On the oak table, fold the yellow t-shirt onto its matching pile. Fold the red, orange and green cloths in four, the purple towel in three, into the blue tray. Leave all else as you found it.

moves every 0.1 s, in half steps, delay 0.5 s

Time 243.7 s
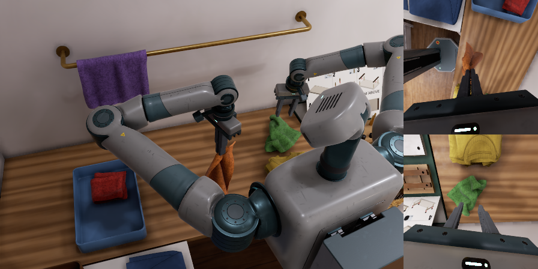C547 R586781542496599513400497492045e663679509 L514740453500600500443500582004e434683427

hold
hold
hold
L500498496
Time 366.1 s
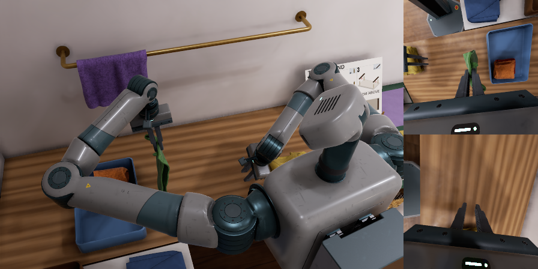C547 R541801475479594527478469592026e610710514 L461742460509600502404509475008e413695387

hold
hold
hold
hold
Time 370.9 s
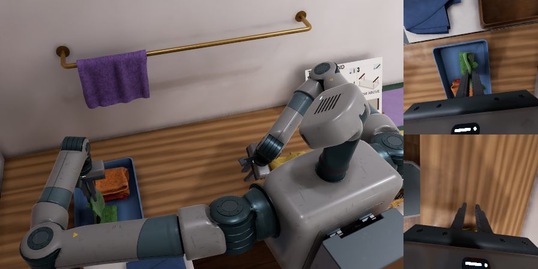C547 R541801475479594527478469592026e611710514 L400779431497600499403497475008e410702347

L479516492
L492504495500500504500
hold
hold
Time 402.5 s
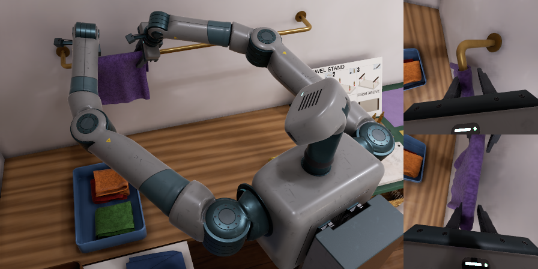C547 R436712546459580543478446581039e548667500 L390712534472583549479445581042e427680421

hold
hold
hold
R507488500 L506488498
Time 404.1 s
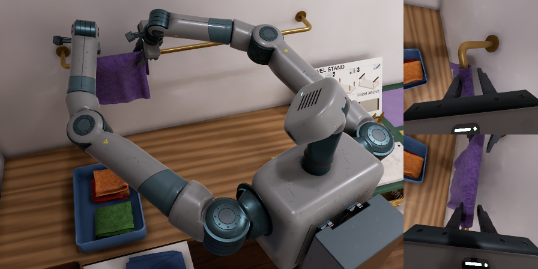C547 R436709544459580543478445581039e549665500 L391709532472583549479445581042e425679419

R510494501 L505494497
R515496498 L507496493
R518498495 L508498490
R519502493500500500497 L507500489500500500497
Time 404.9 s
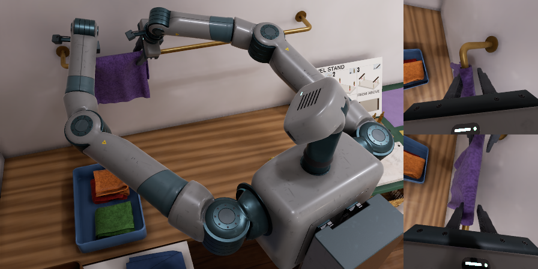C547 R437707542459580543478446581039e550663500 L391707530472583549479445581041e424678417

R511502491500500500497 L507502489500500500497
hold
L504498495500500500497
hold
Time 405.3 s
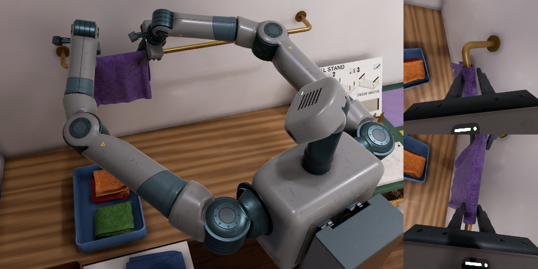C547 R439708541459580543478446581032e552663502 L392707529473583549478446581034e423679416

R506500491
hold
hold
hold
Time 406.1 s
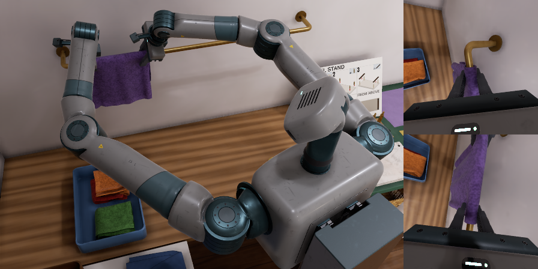C547 R440708541459580543478446581030e554662503 L392708528473583549478445581030e422680414

hold
hold
hold
hold
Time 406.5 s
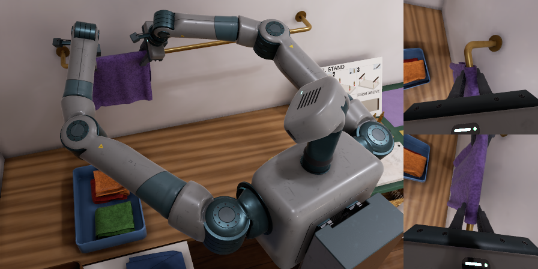C547 R441708541459580543478446581030e554662503 L392708528473583549478445581030e422680414

hold
hold
hold
hold
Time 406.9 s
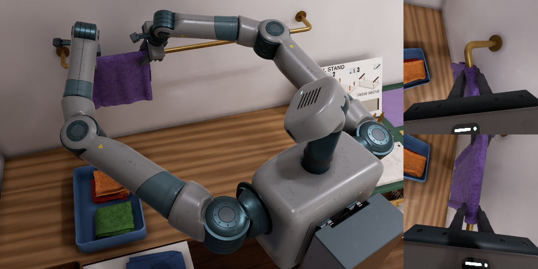C547 R441708541459580543478446581030e554662503 L392708528473583549478445581030e422680414

hold
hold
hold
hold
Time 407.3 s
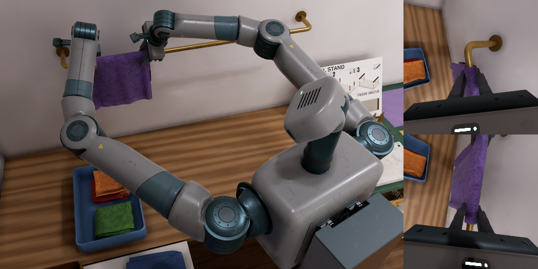C547 R441708541459580543478446581030e554662503 L392708528473583549478445581030e422680414

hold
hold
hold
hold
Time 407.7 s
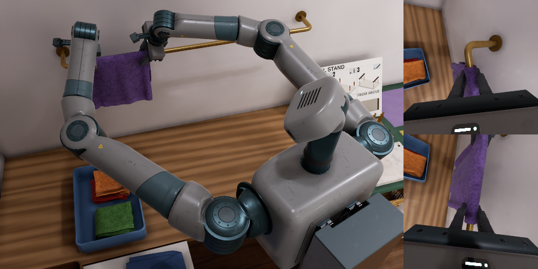C547 R441708541459580543478446581030e554662503 L392708528473583549478445581030e422680414

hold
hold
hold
R506504487500500500508 L505502490500500500508
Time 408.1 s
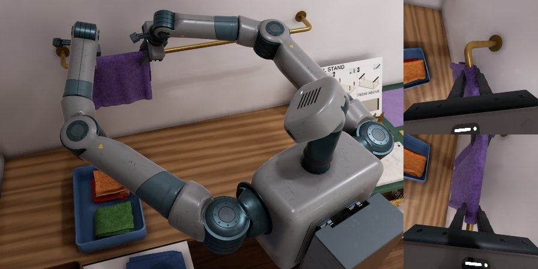C547 R441708541459580543478446581030e554662503 L392708528473583549478445581030e422680414

R505506482 L506504484
hold
hold
L505502492
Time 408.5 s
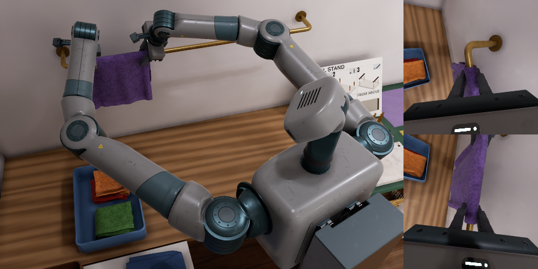C547 R441708541459580543478446581030e554662503 L392708528473583549478445581030e422680414

hold
hold
hold
hold
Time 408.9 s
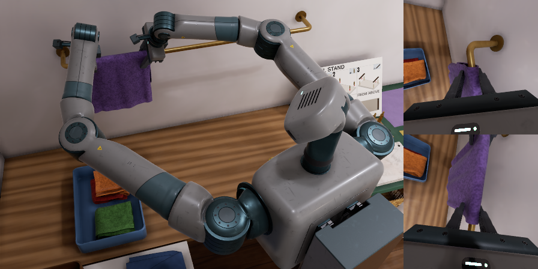C547 R441708540459580543479445581039e554662503 L392708527473583549478445581039e421680413

R506496487 L505496490
R505492482 L508490486
R506486480 L508484483
R507480477 L508480479
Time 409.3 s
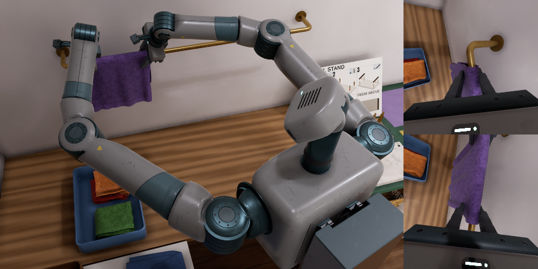C547 R441708540459580543479445581039e554662503 L392708527473583549478445581039e421680413

R507478474 L507478477
R507478474 L507478477
R507482477 L508480479
R505482478 L506482480
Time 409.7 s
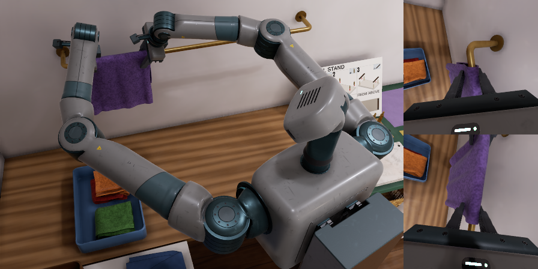C547 R441708540459580543479446581039e554662503 L392708526473583549478445581039e421680412

R507482477 L506482480e501486502
R507480477 L507480477
R507484477
L506490484
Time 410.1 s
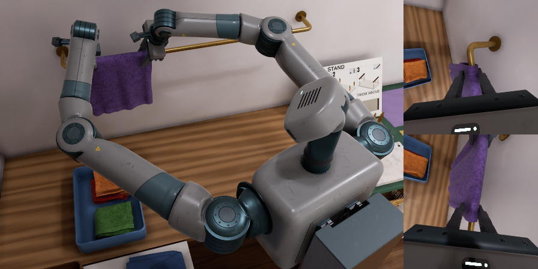C547 R442705538459580543479445581039e555660503 L393705524473583549479445581039e420679411

hold
hold
hold
hold
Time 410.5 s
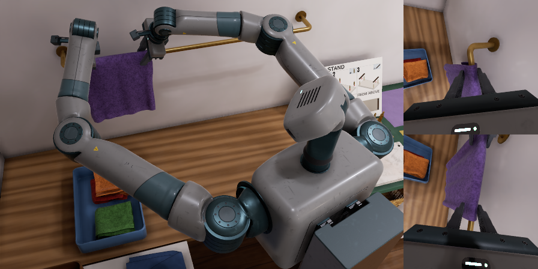C547 R442702536459580543479445581039e555658503 L394702523473582549479445581039e419677409

hold
hold
hold
hold
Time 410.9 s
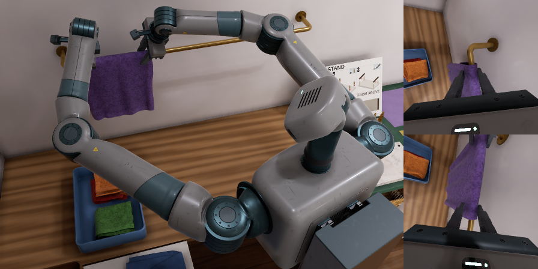C547 R442701535459580544479445581039e555657502 L394701522473582550479444580039e419676408

hold
hold
hold
hold
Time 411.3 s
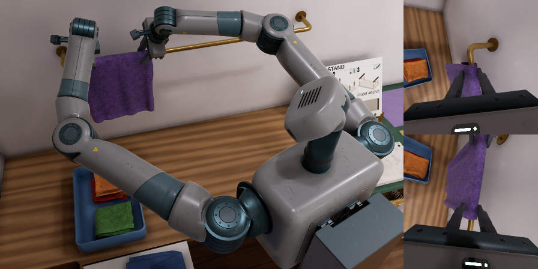C547 R442701535459580544479445581039e555657502 L394701522473582550479444580039e419676408

R502500492 L503500493
L501498494
R501498494497498499497 L501496497
R501496497498498501496 L502496499497500499497
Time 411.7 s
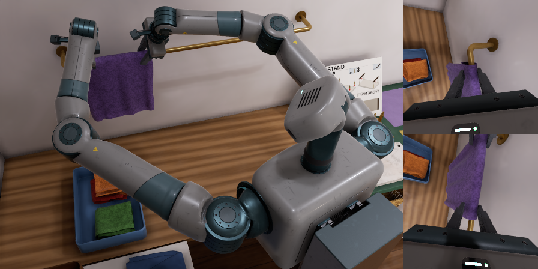C547 R442701535459580544479445581039e555657502 L394701522473582550479444580039e419676408

R501496497 L500496500497500499496
R502496499498500501497 L501496502
R501496502 L501494502498498501497
R501496502499500498497 L502494503
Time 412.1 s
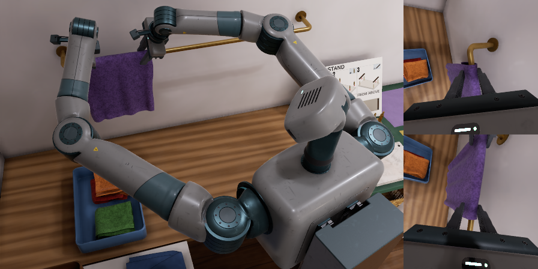C547 R442701535459580544479445581038e555657502 L394701522473582550479445580039e419676409

R501496502 L502494503500500500497
R501496502500500500497 L502494503500500500500
L502494503500500500497
R503498501498500501497
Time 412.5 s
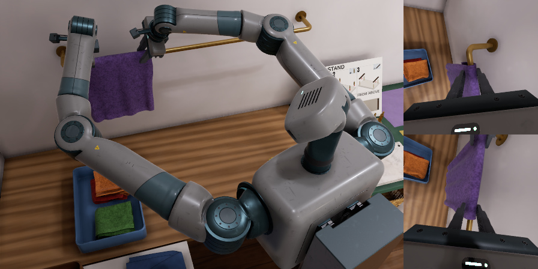C547 R442700536458580543479445581032e555657502 L393701523473583549479445581032e420676410

L504496500500500500497
R504498500500500500497
hold
hold
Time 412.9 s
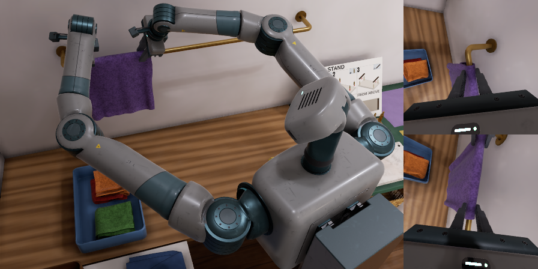C547 R441700536459580543479445581027e554657502 L393700523473583549478445581027e421675411

hold
hold
hold
R506498501
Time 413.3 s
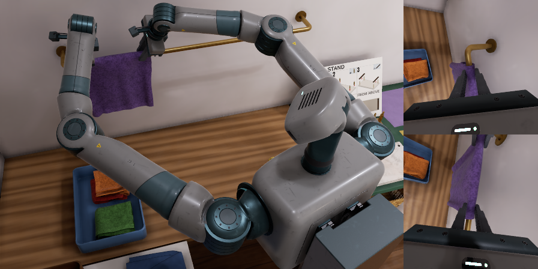C547 R441700537459580543479446581024e554658502 L393700524473583548478446581025e421675412

hold
hold
R506496498 L504494500
R506494498 L505492497
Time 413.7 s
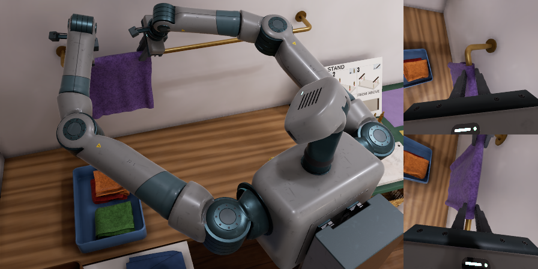C547 R441700537459580543478445581024e554658502 L393700524473583548478446581025e421675412

R507492496 L505490497
R507488496 L506488494
R507486493 L506486494
R507484493 L507484493
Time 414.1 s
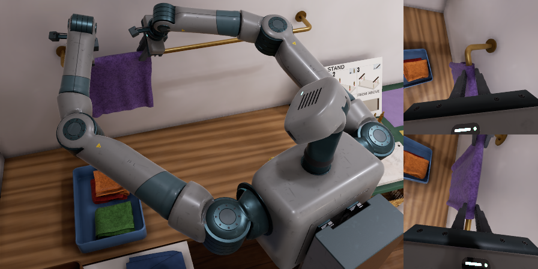C547 R441700537459580543478445581024e554658502 L393700524473583548478446581025e421675412

R507484493 L507484493
R507486493 L507484493
R506488494 L506488494
R505492497500500500497 L504492495500500500497
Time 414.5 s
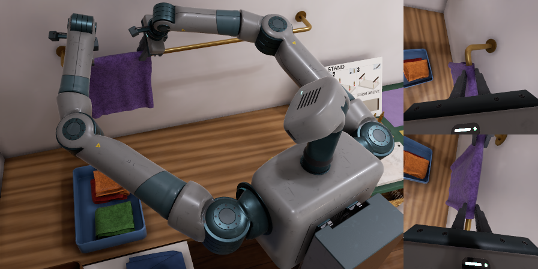C547 R441700536459580543478446581024e555657502 L393700523473583548478446581025e421675412

R504494495500500500496 L502494496500500500496
R504492495500500500508 L504492495
R506492494500500500497 L504490495500500500497
R506490494 L506490494
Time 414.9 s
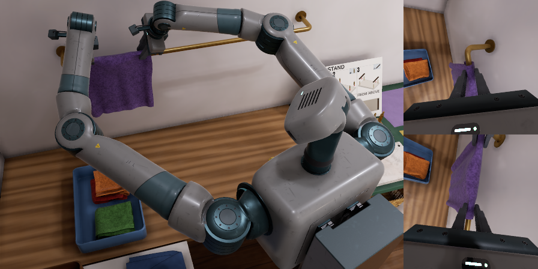C547 R442697535459580543479445581022e555656502 L394697522473583549478445581024e421674411

R506490494 L506488494500500500497
R506490494500500500497 L505488492
R505490492 L505490492
R505490492 L505490492
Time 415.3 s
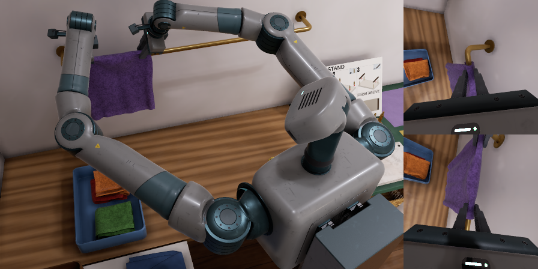C547 R442696535459580543479446581020e555656501 L394697522473583549478446581018e421673411

hold
hold
L506496498
hold
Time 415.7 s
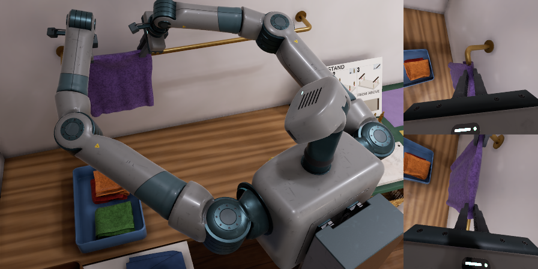C547 R442695534459580543479446581015e555655501 L394695521473583549478446581016e421673410

hold
hold
hold
R505496497
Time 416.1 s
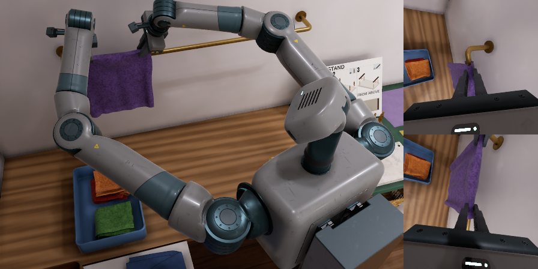C547 R442694533459581543478446581015e555654501 L394694520473583549478446581016e421673410

hold
hold
hold
hold
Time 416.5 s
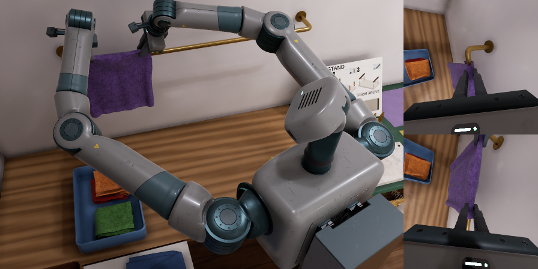C547 R442694533459581543478446581015e555654501 L394694520473583549478446581016e421672410

R503498498501500502495 L503498498501500502494
hold
R503498498500500500495
L504496500
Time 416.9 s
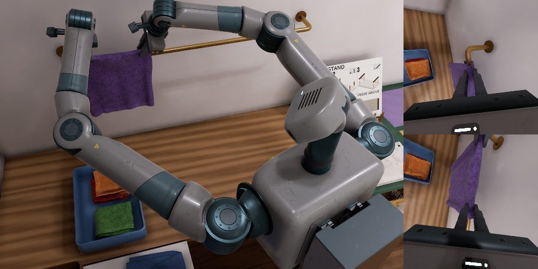C547 R442694533459581543478446581015e555654501 L394694520473583549478446581016e421672410

L504496500500500500496
L504496500500500500504
R506498498501500502496
hold
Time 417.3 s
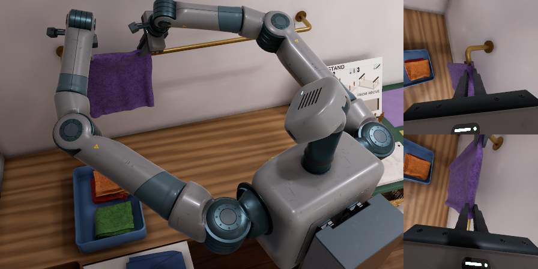C547 R442694533459580543479445581014e555654501 L394695520473583549478445581014e420673409

hold
hold
hold
hold
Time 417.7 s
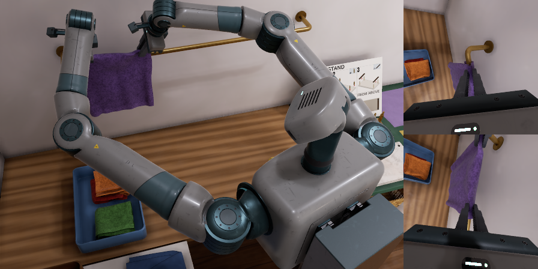C547 R442694533459581543478446581012e555654500 L394694520473583549478445581013e420673409

hold
hold
hold
hold
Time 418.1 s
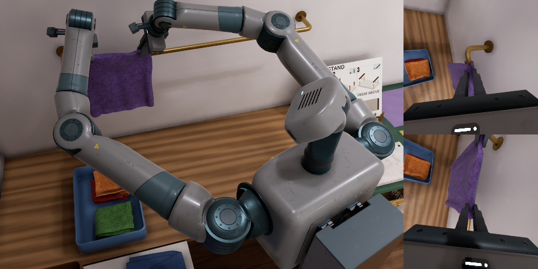C547 R443694533459580543479445581012e555654501 L394694520473583549478445581013e420673410

hold
hold
hold
hold
R508474486 L509474485
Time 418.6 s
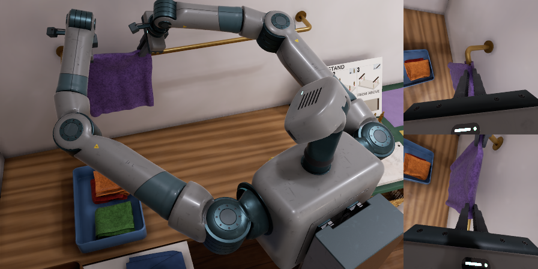C547 R443694533459580543479445581012e555654501 L394694520473583549478445581013e420673409

R511450472 L512450471
R515430460 L517430459
R520424449 L518424451
R524430445 L524428445
R529438441 L526438441
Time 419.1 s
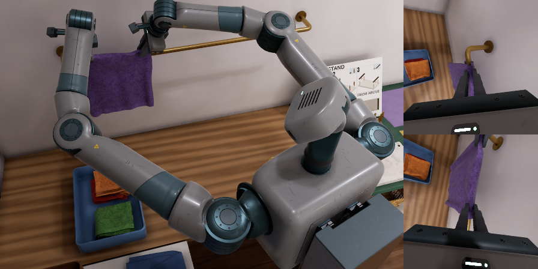C547 R443694533459580543479445581012e555654501 L394694520473583549478445581013e420673409

R538454440497500499500 L537452439497500499500e490476466
R546466438496500498500 L546468438
R558482438494500499500e539474509 L556482439494500499500
R567496441493500497500e545480514 L565498442492500498500
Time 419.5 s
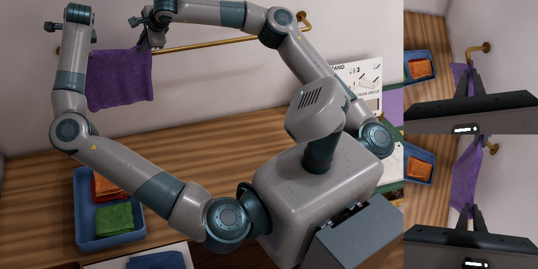C547 R444686528458580543479445581012e556649499 L395686515473583549479445581013e420669406

R571516455493500497500 L571516455492500498500
R572534471493498497500 L572532471492500498500
R571548486492500498500 L570546484493500497500
R571556493492500498500 L571554493493500497500
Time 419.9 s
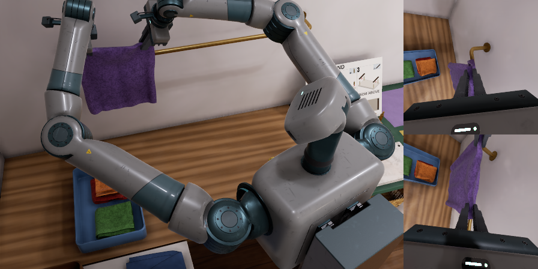C547 R449678519459580543479446581012e560643498 L400678506473583549478445581013e418665400

R572558497492500498500 L571558496493500497500
R570558498493500497504 L572558497493500497500
R566560503493500497500 L566560503493500497500
R560564512 L560564512
